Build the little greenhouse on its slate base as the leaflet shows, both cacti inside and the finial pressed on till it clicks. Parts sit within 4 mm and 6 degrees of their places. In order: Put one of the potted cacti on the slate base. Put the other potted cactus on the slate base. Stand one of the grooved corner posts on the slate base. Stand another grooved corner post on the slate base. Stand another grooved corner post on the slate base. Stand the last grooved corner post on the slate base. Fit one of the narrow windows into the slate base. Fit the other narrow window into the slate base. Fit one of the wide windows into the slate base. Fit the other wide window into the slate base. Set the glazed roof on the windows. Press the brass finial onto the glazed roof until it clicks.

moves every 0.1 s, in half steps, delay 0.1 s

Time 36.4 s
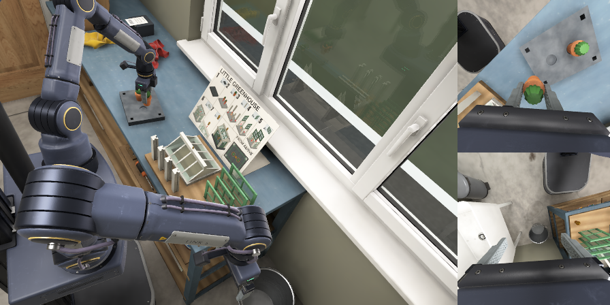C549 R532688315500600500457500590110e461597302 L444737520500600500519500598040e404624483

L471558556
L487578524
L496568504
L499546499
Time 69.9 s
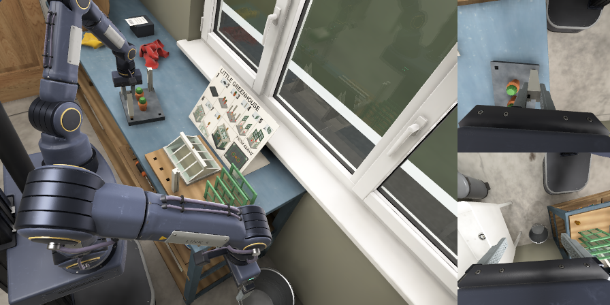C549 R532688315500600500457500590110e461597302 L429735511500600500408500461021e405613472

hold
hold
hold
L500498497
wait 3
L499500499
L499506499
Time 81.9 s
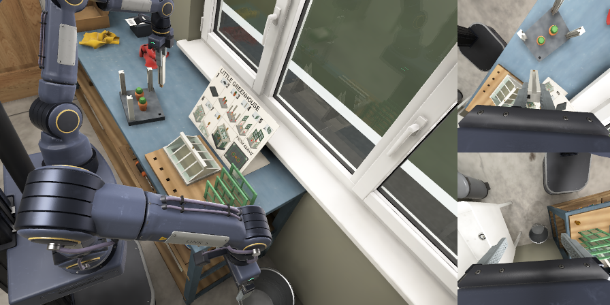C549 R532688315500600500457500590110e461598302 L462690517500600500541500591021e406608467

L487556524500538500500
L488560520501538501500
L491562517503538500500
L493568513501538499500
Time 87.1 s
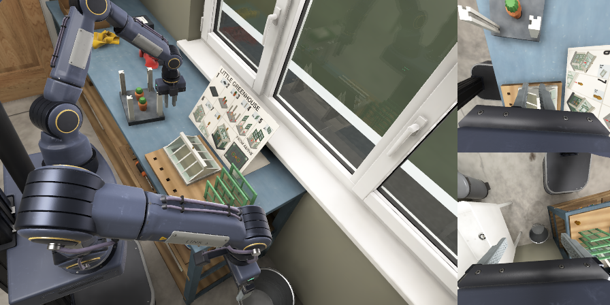C549 R532688315500600500457500590110e461597302 L477726492500600500590500544021e420617474

L551506406500496500500
L552506404500496500500
L551504406499496499500e547506482
L551504406499496499500e548508481
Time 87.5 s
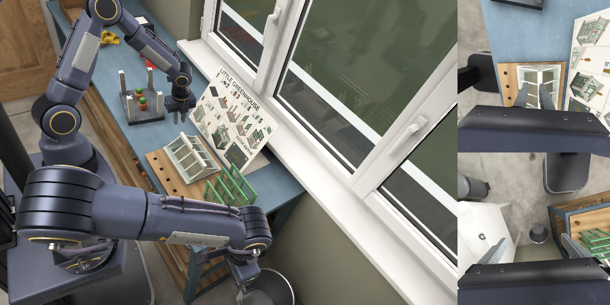C549 R532688315500600500457500590110e461597302 L489728472500600500589500546021e430617469

L552504404500496500500
L552506404500496500500
L552506407499496499500
L552504407499496499500
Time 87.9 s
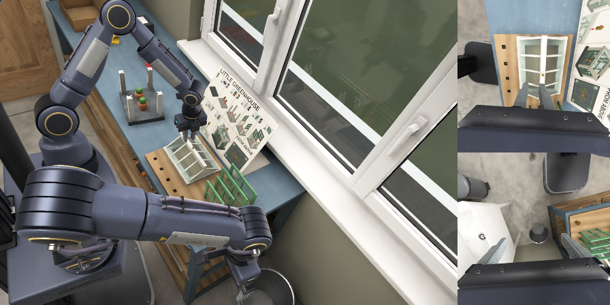C549 R532688315500600500457500590110e461597302 L500729451500600500587500549021e442619462

L552504404500496500500
L552506404500496500500
L549506407499496499500
L549504407499496499500
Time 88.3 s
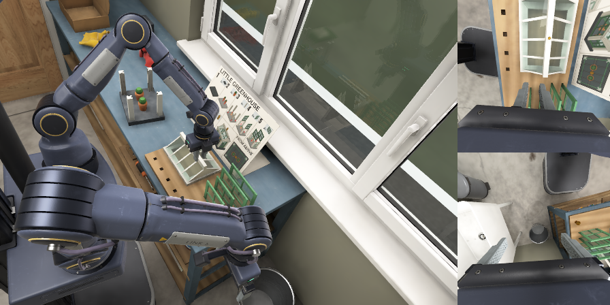C549 R532688315500600500457500590110e461597302 L512730430499600500585500552021e455622451

L552504404499494499500
L551504409
L549506413501496499500
L535512435
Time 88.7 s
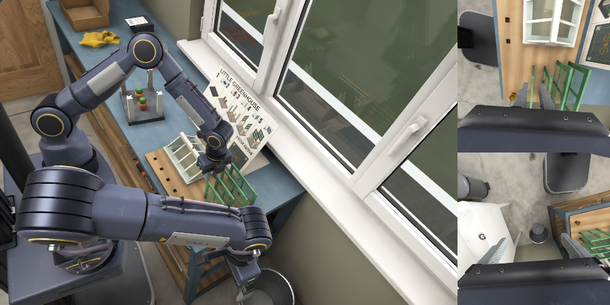C549 R532688315500600500457500590110e461597302 L524732409500600500583500555021e466628438

L519516459499498499500
L507510485
hold
hold
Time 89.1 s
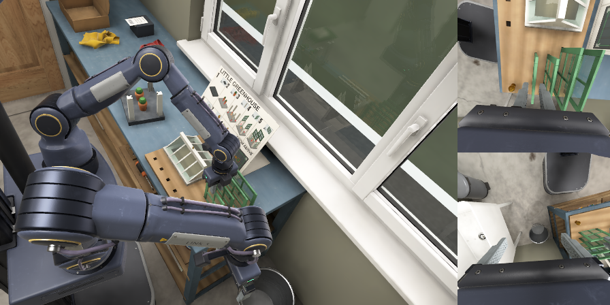C549 R532688315500600500457500590110e461597302 L527734404500600500583500556021e469631434

L497498500
hold
hold
L497498503
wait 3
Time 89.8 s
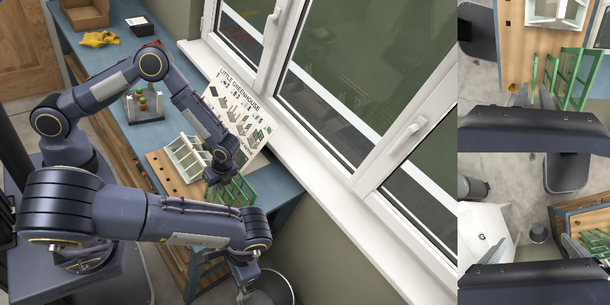C549 R532688315500600500457500590110e461597302 L527734404500600500583500556021e469631435

L497510503
L497524503
L497538503
L497546503
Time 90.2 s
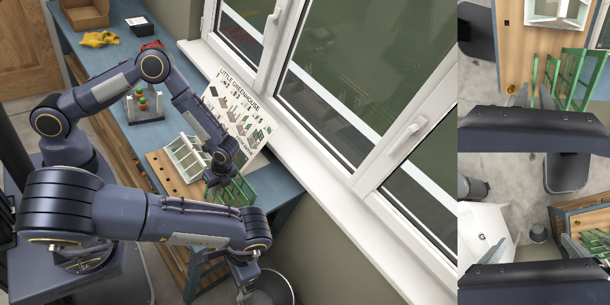C549 R532688315500600500457500590110e461597302 L527739404500600500583500556021e471634434

L497540500
L497528500
L499514501
hold
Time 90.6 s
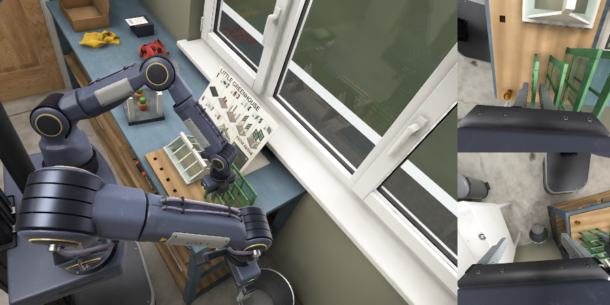C549 R532688315500600500457500590110e461597302 L527746404500600500583500556021e473638434

hold
L497498500500500500478
hold
hold
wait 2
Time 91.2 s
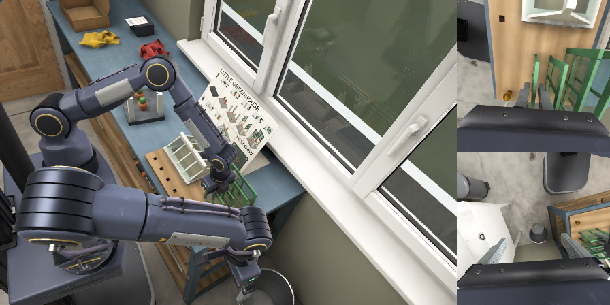C549 R532688315500600500457500590110e461597302 L527746404500600500583500556006e473638434

hold
hold
hold
L496478501
L496452504
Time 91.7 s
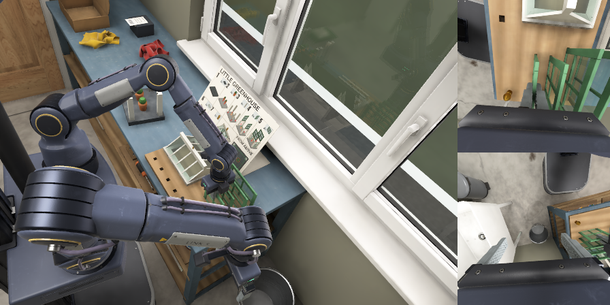C549 R532688315500600500457500590110e461597302 L527745404500600500583500556005e473637434

L491426511500498500500
L483412522500494500500
L470416543500488500500
L457432565500484500500e443450547
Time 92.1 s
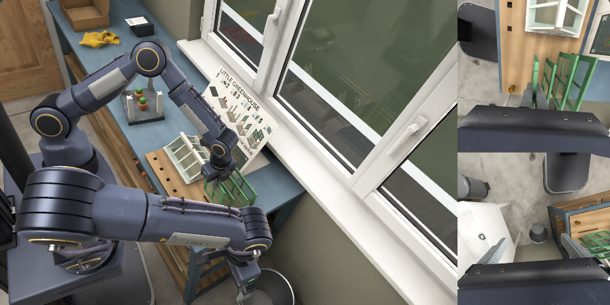C549 R532688315500600500457500590110e461597302 L523728410500600500580500560005e464625438

L445456579500480500500
L441472588500478500500
L440482590499478501500
L440484590499478501500
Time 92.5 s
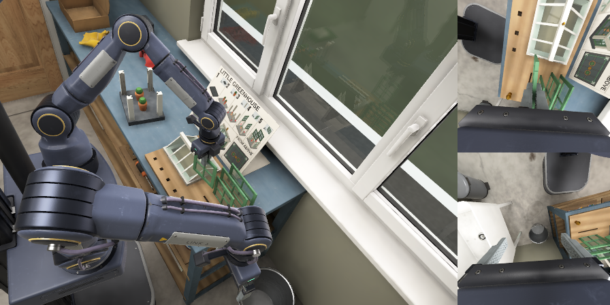C549 R532688315500600500457500590110e461597302 L511720428501600500570500572005e450616449

L440484587501478501500
L440484590501476501500
L441484588500476500500
L442486587500478500500
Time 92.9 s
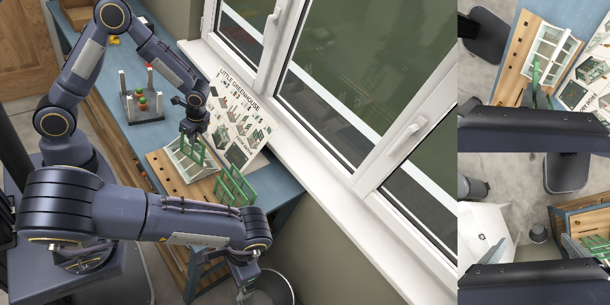C549 R532688315500600500457500590110e461597302 L499717447500600500556500583005e437611456

L440484590500478500500
L440484587500478500500
L441484588501478501500
L442486587501478501500
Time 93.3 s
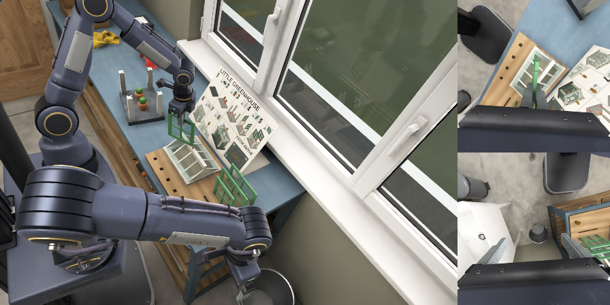C549 R532688315500600500457500590110e461597302 L486714467500600500541500591005e424608460

L441484588500476500500
L440484587500476500500
L441484586500478500500
L442484587500478500500
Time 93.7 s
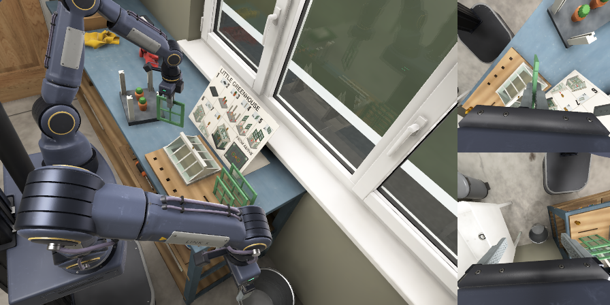C549 R532688315500600500457500590110e461597302 L473711486500600499524500597005e414606462

L441484588500478500500
L441486588501478501500
L441484588501476501500
L440484587501476499500
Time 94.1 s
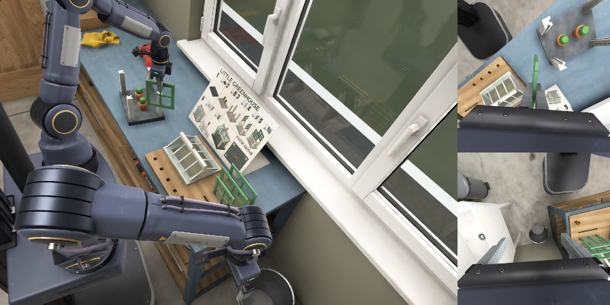C549 R532688315500600500457500590110e461597302 L461708506500600499507501600005e410607464

L440484587501478499500
L442484587500478500500
L441484588501476501500
L440486587501476501500
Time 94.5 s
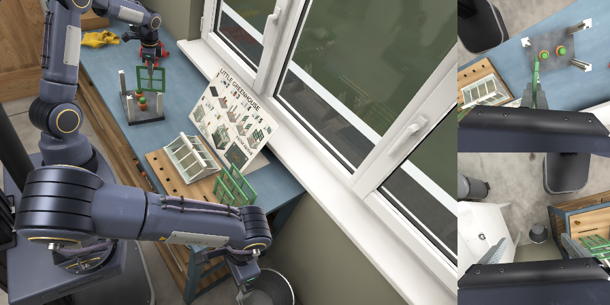C549 R532688315500600500457500590110e461597302 L448705526500600500489500599005e408610469

L441484586500478500500
L441484588500478500500
L440484590501478499500
L444488583501478499500
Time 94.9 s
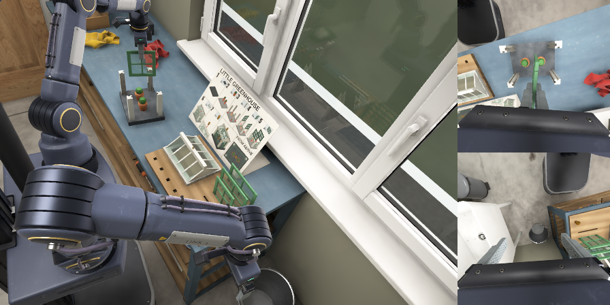C549 R532688315500600500457500590110e461597302 L435701545501600499473501596005e408617477

L447498577501478501500
L457512562501484501500
L474526536500490500500
L490532510
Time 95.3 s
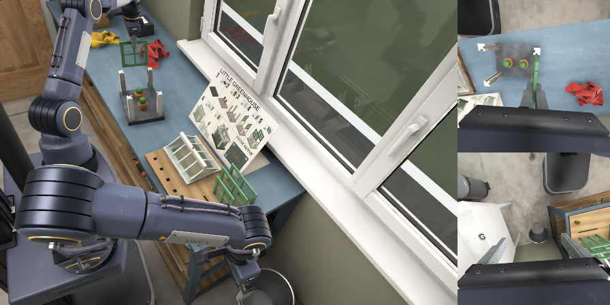C549 R532688316500600500457500590110e461597302 L426704559500600499461501592005e408627485

L499520499503500500500
hold
hold
L500498497
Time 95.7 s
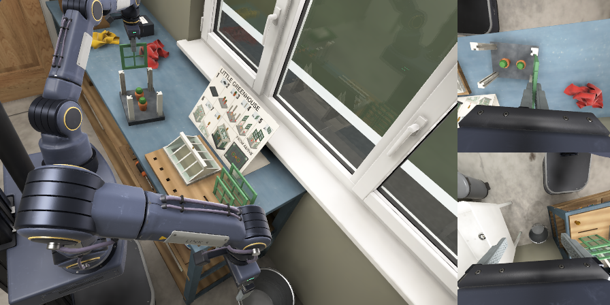C549 R532688315500600500457500590110e461597302 L426707559500600500461500592005e408628485

hold
hold
L500498494
hold
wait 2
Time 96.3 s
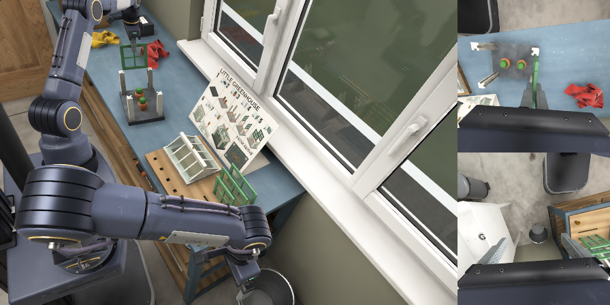C549 R532688315500600500457500590110e461597302 L426707559500600500461500592005e408627485

L500500497
L500504497
L500506497500498500500
L497508497
L497508497
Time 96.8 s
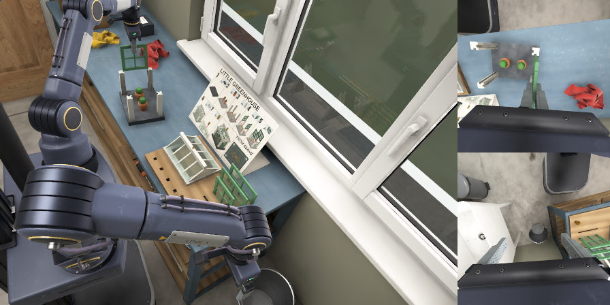C549 R532688315500600500457500590110e461597302 L426709559500600500460500592005e408628486

L499506499
L500506497
L500508497
L499506499
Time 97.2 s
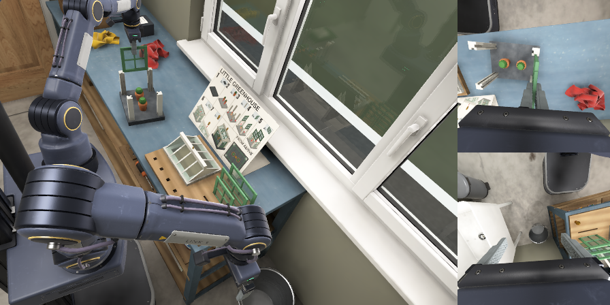C549 R532688315500600500457500590110e461597302 L426711559500600500460500592005e408628486

hold
hold
hold
L499514496
L499536496
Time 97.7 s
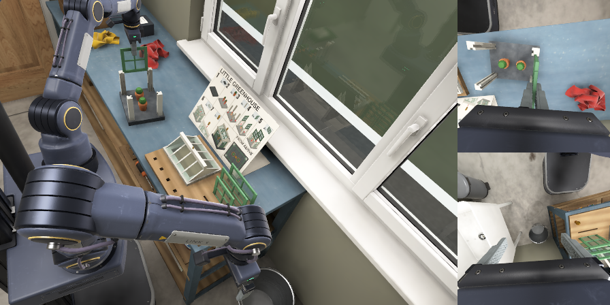C549 R532688315500600500457500590110e461597302 L426712559500600500460500592005e408629486

L499556499
L500568500
L500576497
L500574497
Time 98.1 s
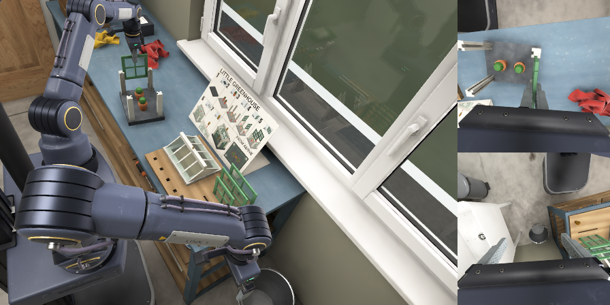C549 R532688315500600500457500590110e461597302 L426725559500600500460500592005e409635490

L499566499
L497562497
L499544499
L500528497
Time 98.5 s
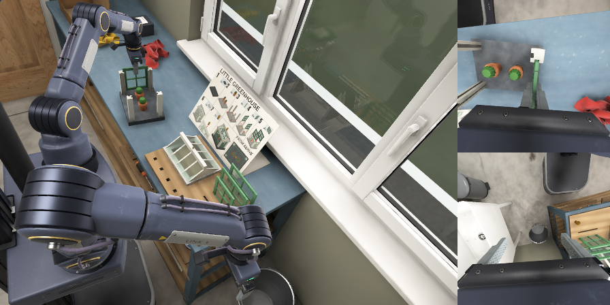C549 R532688315500600500457500590110e461597302 L426740559500600500460500592005e410641493

hold
L497502497
hold
hold
L499498499
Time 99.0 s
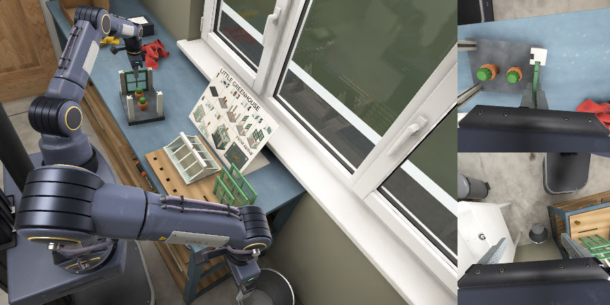C549 R532688315500600500457500590110e461597302 L426742559500600500460500592005e411642494

hold
hold
hold
L499498499500500500517
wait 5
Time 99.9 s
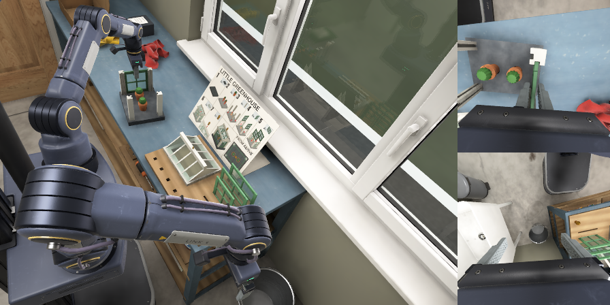C549 R532688315500600500457500590110e461597302 L426742559500600500460500592022e410642494

L500490497
L500472497
L499444496
L500416494500502500500
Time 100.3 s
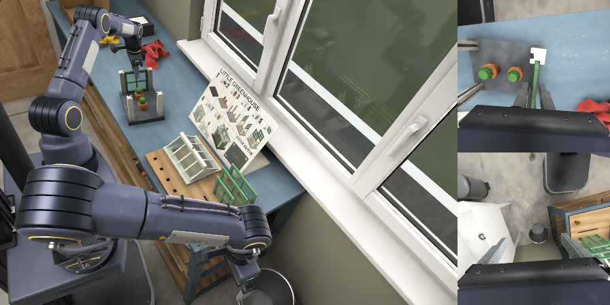C549 R532688316500600500457500590110e461597302 L426738559500600500460500592022e410639492

L510408482500506500500
L532428455500512500500
L550460428500518500500
L560488416500522500500
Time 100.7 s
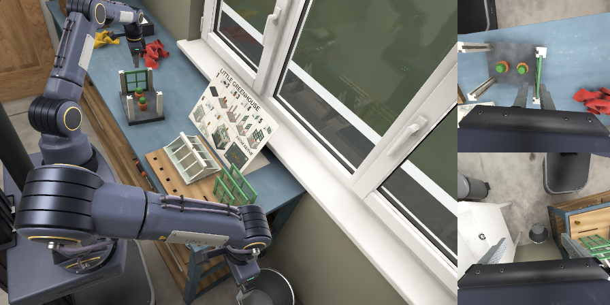C549 R532688315500600500457500590110e461597302 L431722552500600500466500594022e410626484

L565500409500524500500
L565506409499524501500
L562506412499524501500
L562506412499522499500
